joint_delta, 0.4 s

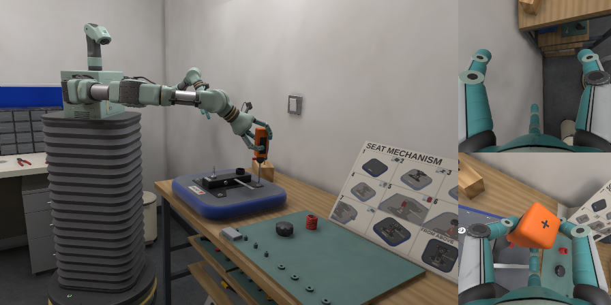R joints 93 36 -100 48 -82 41 -121, 808 -312 233, 73 27 -63, 41 -91 8, 44, tips 0 -38 146, 24 14 145, -22 12 145. L joints 62 61 -38 113 -132 103 -109, 535 305 266, 50 -31 -81, -51 -86 1, 142, tips 0 82 147, 71 -41 147, -71 -41 147. Torso joints 414. Base. Camera 768 -1505 479, -7 97 -24, 100 8 3

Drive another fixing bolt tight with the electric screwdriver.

R496498498497499500498485t500530488i488479491m506483494 L501499499499499500500500 B500500500
